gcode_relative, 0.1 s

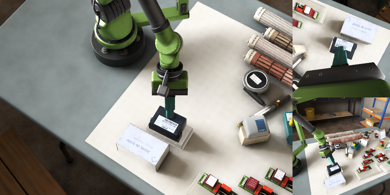R 319 109 108, 45 -9 -89, -19 -98 0, 0. Camera 887 13 1331, -45 3 -89, 17 98 -5

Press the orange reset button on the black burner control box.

G91 G1 X0.6 Y0.3 Z-5.3
